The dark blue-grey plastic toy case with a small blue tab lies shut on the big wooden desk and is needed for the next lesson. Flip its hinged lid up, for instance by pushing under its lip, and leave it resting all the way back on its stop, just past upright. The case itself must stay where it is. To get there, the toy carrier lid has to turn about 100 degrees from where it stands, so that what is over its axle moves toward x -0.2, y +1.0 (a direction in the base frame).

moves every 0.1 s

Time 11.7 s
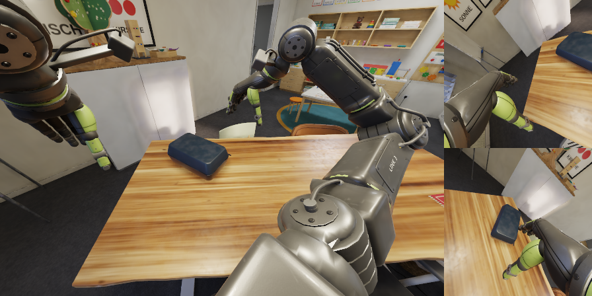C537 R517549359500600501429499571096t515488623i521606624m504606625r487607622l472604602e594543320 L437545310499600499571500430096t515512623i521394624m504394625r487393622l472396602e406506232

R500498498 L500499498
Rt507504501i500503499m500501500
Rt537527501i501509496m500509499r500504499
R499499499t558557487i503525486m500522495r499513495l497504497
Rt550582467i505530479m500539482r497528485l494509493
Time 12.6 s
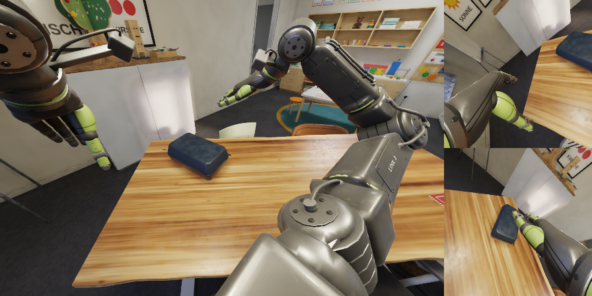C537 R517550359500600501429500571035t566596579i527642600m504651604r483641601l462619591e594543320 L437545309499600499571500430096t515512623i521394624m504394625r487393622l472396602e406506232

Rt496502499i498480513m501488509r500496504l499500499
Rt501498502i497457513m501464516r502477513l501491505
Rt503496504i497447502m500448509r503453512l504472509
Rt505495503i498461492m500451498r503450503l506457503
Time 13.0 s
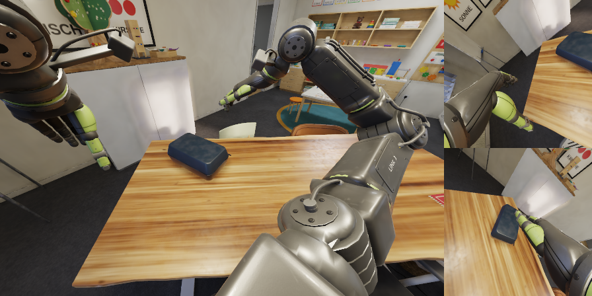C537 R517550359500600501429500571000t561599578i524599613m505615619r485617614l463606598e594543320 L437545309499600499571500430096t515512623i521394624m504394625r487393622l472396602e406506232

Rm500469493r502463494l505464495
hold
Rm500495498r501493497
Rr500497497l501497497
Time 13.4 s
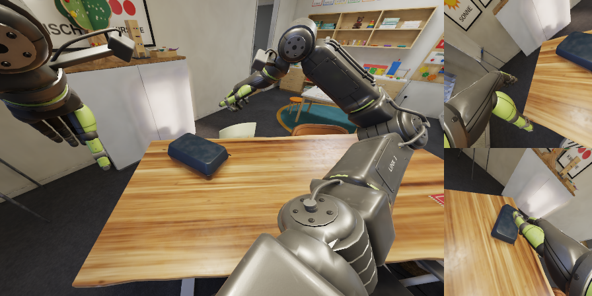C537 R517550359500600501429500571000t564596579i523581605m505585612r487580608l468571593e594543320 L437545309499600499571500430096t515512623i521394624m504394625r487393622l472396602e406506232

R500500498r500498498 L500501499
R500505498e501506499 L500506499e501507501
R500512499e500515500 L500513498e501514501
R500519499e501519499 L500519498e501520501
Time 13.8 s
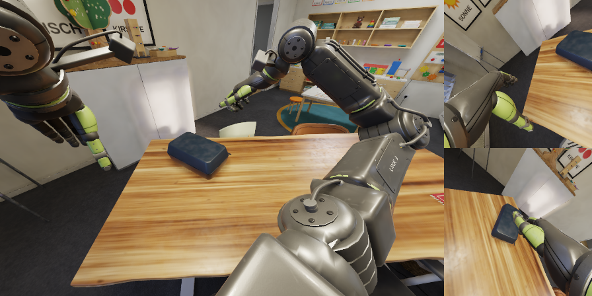C537 R517550359500600501429500571000t564596579i523581605m505584611r487578606l469569591e594543320 L437545310499600499571500430096t515512623i521394624m504394625r487393622l472396602e406506232

R500523499e503519496 L500523499e500522501
R500524498e503519495 L500525498e500523501
R500522498e502520497 L499523498e500522501
R499520498e501521499 L499520498e500521501
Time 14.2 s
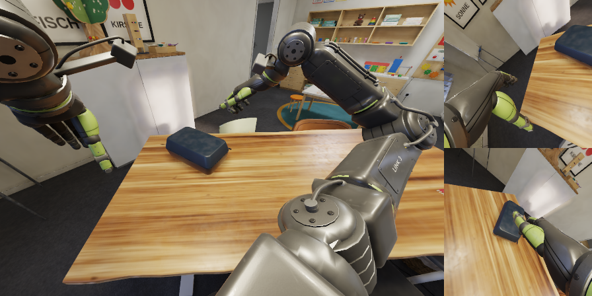C537 R517551359500600500430500571000t564596579i523581605m505584611r487578606l469569591e595542319 L437547309499600499571500430096t515512623i521394624m504394625r487393622l472396602e405507232

R499518499e500520500 L500519499e501520501
R499518499e500520500 L500519499e501520501
R499518499e500520500 L500518499e501520501
R499519499e500520499 L499518499e501520501
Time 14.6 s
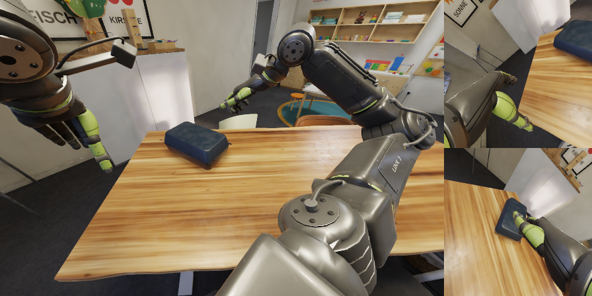C537 R517551359500600501429499571000t564596579i523581605m505584611r487578606l469569591e595542319 L437546309499600499571500430096t515512623i521394624m504394625r487393622l472396602e405507232

R500519499e500521500 L499519499e501520501
R500518499e500520500 L500519499e501520501
R499518499e500520500 L500519499e501520501
R499516499e499521502 L500516499e502519500
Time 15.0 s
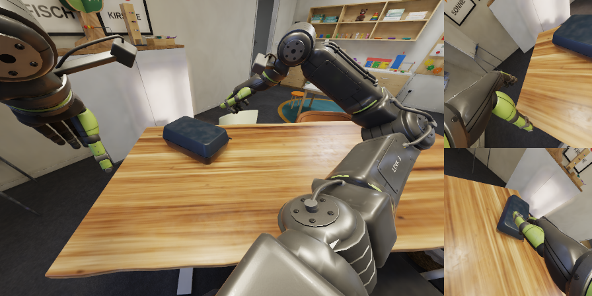C537 R517551359500600501429499571000t564596579i523581605m505584611r487578606l469569591e595542319 L437546310499600499571500430096t515512623i521394624m504394625r487393622l472396602e405507232

R499510499e497520505 L499510499e503515500
R500503499e498511503
L500500499
hold
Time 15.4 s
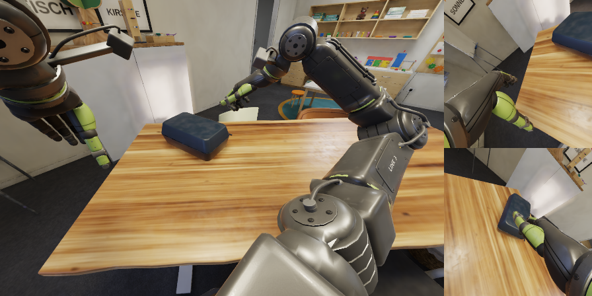C537 R517549359500600501429499571000t564596579i523581605m505584611r487578606l469569591e594543320 L437544310499600499571500430096t515512623i521394624m504394625r487393622l472396602e406506232

hold
L499500499
R499500501
R502503509499502501500
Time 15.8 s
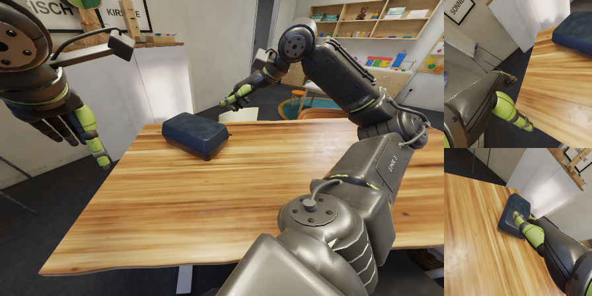C537 R517550360500600500430500571000t564596579i523581605m505584611r487578606l469569591e594543320 L437544310499600499571500430096t515512623i521394624m504394625r487393622l472396602e406506232

R505507520498504503500
R507511532496507505500
R507515539494510506500
R504519541493512507500
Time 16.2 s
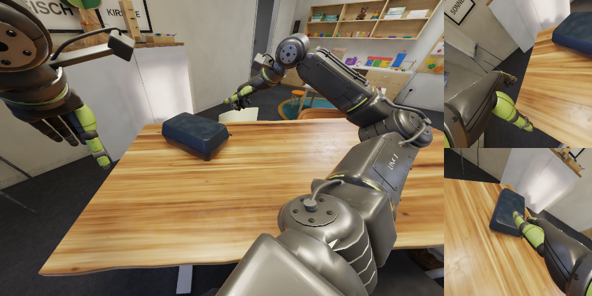C537 R520555374491599493439500579000t564596579i523581605m505584611r487578606l469569591e594543320 L437544310499600499571500430096t515512623i521394624m504394625r487393622l472396602e406506232

R501520539493513508500
R500519536492513509500
R499518534492513509500
R497519532493513508500
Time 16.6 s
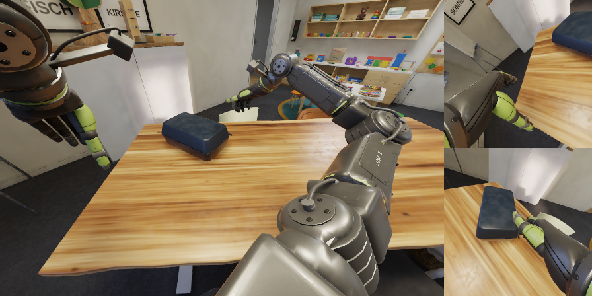C537 R520564390475595484455503589000t564596579i523581605m505584611r487578606l469569591e591546324 L437544310499600499571500430096t515512623i521394624m504394625r487393622l472396602e406506232

R495519531493513508500
R495519530493514509500
R494520529492513509500
R493521529492513508500
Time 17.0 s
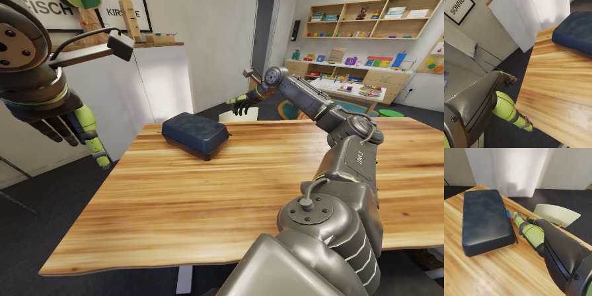C537 R517573404459588479473510596000t564596579i523581605m505584611r487578606l469569591e585552330 L437544309499600499571500430096t515512623i521394624m504394625r487393622l472396602e406506232

R491522529493513508500
R489523529493513508500
R487526530493513508500
R485529531493513508500
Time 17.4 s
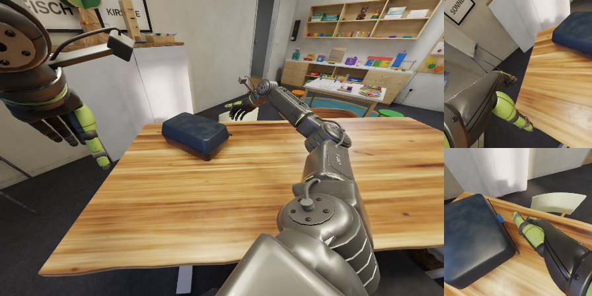C537 R513583416445581478488518598000t564596579i523581605m505584611r487578606l469569591e576561337 L437544309499600499571500430096t515512623i521394624m504394625r487393622l472396602e406506232

R482531531494512507500
R479532529496508505500
R477533527498504503500
R476531522500502501500
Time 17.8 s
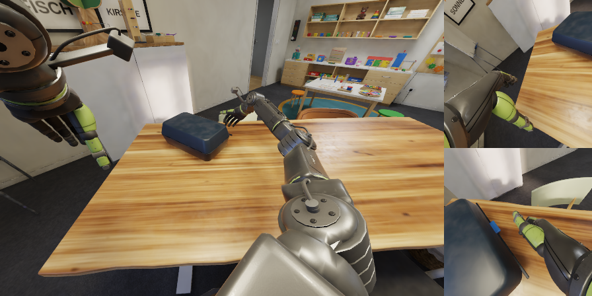C537 R503599431435573479498526597000t564596579i523581605m505584611r487578606l469569591e559570344 L437544309499600499571500430096t515512623i521394624m504394625r487393622l472396602e406506231

R476528517
R481521511
R487514506
R494506502
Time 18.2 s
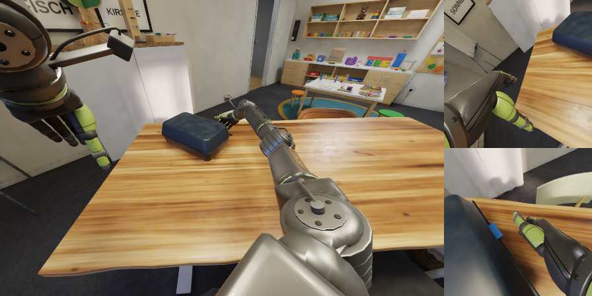C537 R495608436435574480499526597000t564596579i523581605m505584611r487578606l469569591e545571347 L437544309499600499571500430096t515512623i521394624m504394625r487393622l472396602e406506231

R498501499
hold
hold
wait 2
R500497498
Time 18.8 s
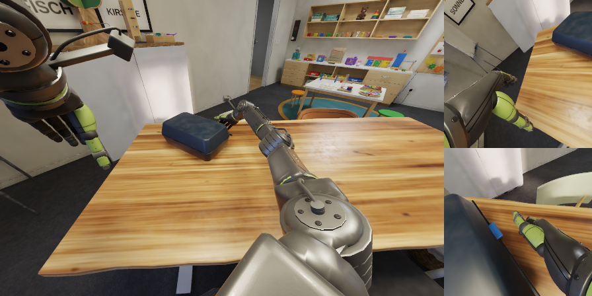C537 R495609436436574480499525597000t564596579i523581605m505584611r487578606l469569591e544572347 L437544309499600499571500430096t515512623i521394624m504394625r487393622l472396602e406506232

R500496497
hold
hold
hold
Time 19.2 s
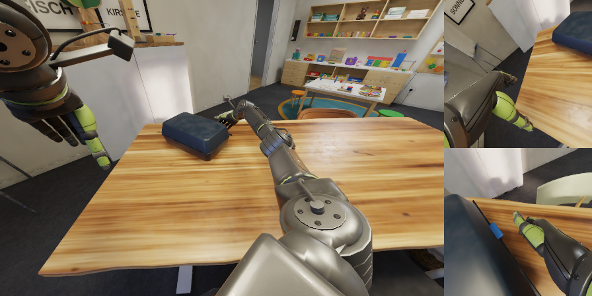C537 R495608436436574480499525597000t564596579i523581605m505584611r487578606l469569591e545572347 L437544309499600499571500430096t515512623i521394624m504394625r487393622l472396602e406506232

R491498496498500499500
R481498494497500498500
R477498493496500499500
R480498492496500499500
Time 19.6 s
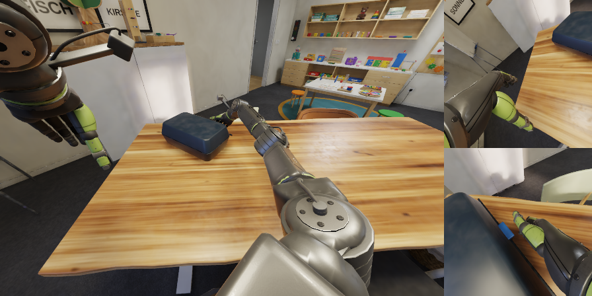C537 R487608434437574476499530595000t564596579i523581605m505584611r487578606l469569591e540571348 L437544309499600499571500430096t515512623i521394624m504394625r487393622l472396602e406506232

R484495492497500499500
R490490494498500499500
R495487496
R498485497
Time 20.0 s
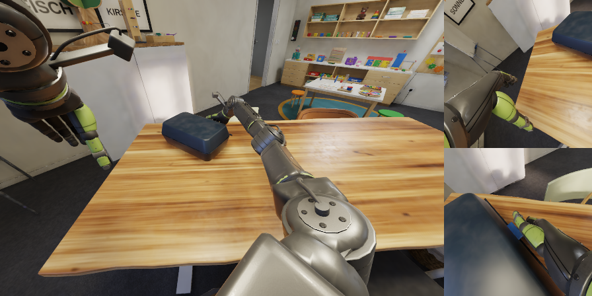C537 R484605432438574474500533594000t564596579i523581605m505584611r487578606l469569591e538569348 L437544309499600499571500430096t515512623i521394624m504394625r487393622l472396602e406506232

R499481498e502490501
R499477497
R497470494i501499499
R495464492500501499500
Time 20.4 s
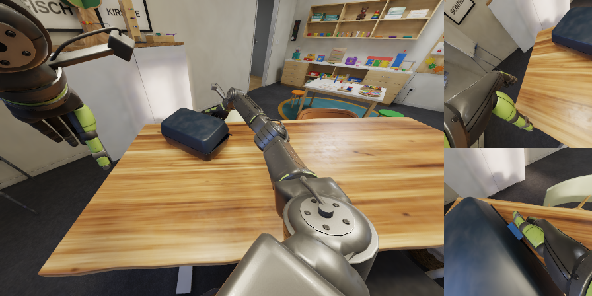C537 R483596431438574474500533594000t564596579i523581605m505584611r487578606l469569591e539565349 L437544309499600499571500430096t515512623i521394624m504394625r487393622l472396602e406506231

R491457488
R487454484500501498500
R485455481500501498500
R483457478500501498500
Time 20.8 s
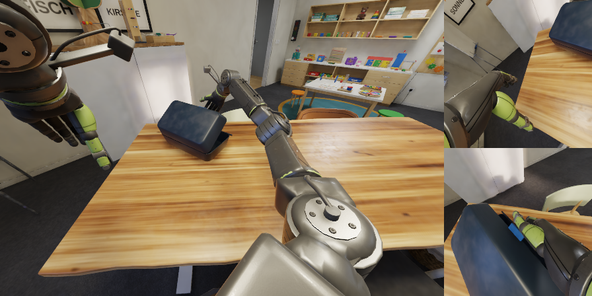C537 R477575424439576476503533594000t564596579i523580604m505584611r487578606l469569591e540560349 L437544309499600499571500430096t515512623i521394624m504394625r487393622l472396602e406506232

R481460475499501498500
R479462473
R477465470500501499500i500500501e494488502
R476469468500501498500e493489500
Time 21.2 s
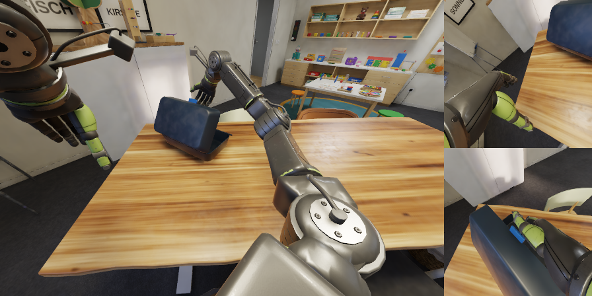C537 R469561414440577476506533594000t564596579i523580605m505584611r487578606l469569591e538555350 L437545309499600499571500430096t515512623i521394624m504394625r487393622l472396602e406506232

R476475467e492492500
R477481467499500499500
R479485468499501498500
R480488470
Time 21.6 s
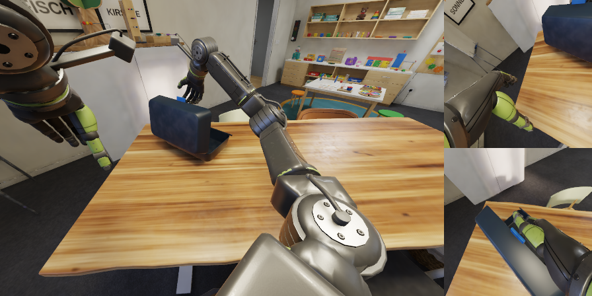C537 R459553400442578477508534594000t564596579i523580605m505584611r487578606l469569591e534552350 L437545309499600499571500430096t515512623i521394624m504394625r487393622l472396602e406506232

R482492472500500499500
R484495474500500499500
R486497477
R486498479
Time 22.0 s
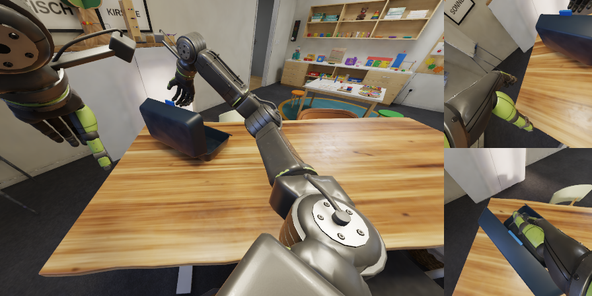C537 R451551390443579477509534594000t564596579i523580605m505584611r487578606l469569591e531552350 L437545309499600499571500430096t515512623i521394624m504394625r487393622l472396602e406506232

R488499481
R491500484
R495499490
R498499496
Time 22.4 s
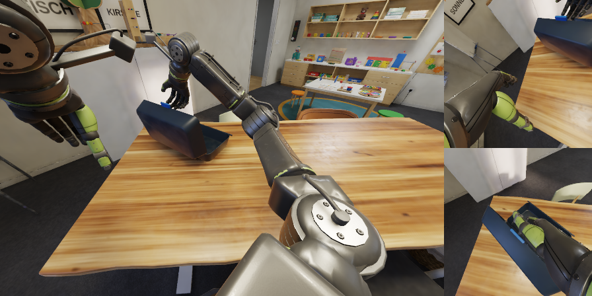C537 R447551384443579477509534594000t564596579i523580605m505584611r487578606l469569591e529553350 L437545310499600499571500430096t515512623i521394624m504394625r487393622l472396602e406506232

hold
hold
hold
R505495506
R510492514
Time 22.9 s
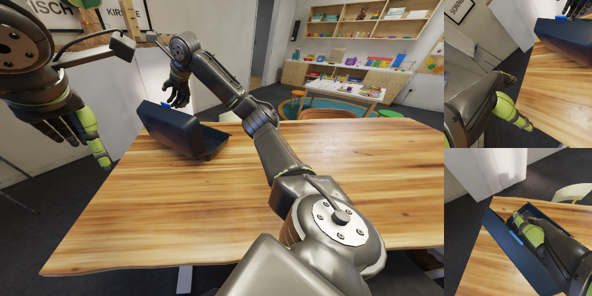C537 R449550386443579477509534594000t564596579i523580605m505584611r487578606l469569591e529552350 L437545310499600499571500430096t515512623i521394624m504394625r487393622l472396602e406506232

R514486520e503488500
R516479522e502483499
R515474520
R512474516
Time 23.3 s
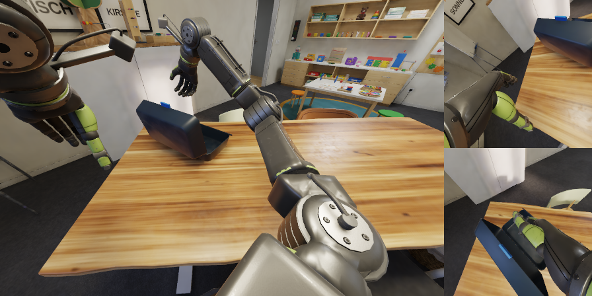C537 R455542395443579476508534594000t564596579i523580605m505584611r487578606l469569591e529546349 L437545309499600499571500430096t515512623i521394624m504394625r487393622l472396602e406506232

R507478511
R505484507
R503491502
R501496499
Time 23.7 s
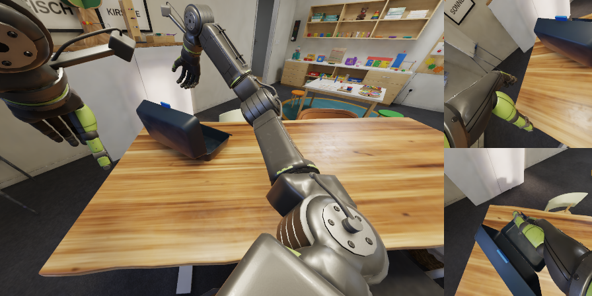C537 R457536398443579476509534594000t564596579i523580605m505584611r487578606l469569591e527540349 L437545309499600499571500430096t515512623i521394624m504394625r487393622l472396602e406506232

hold
hold
hold
hold
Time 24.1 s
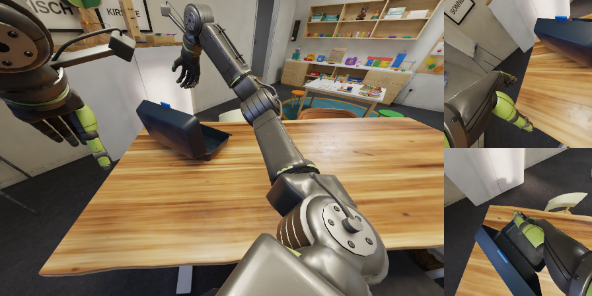C537 R457536398443579477509534594000t564596579i523580605m505584611r487578606l469569591e526540349 L437545309499600499571500430096t515512623i521394624m504394625r487393622l472396602e406506232

hold
hold
hold
hold
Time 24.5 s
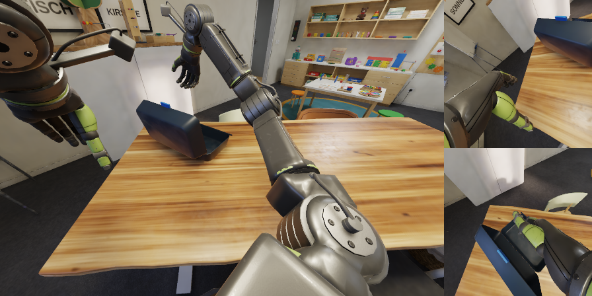C537 R457536398443579477509534594000t564596579i523580605m505584611r487578606l469569591e526540349 L437545309499600499571500430096t515512623i521394624m504394625r487393622l472396602e406506232

done
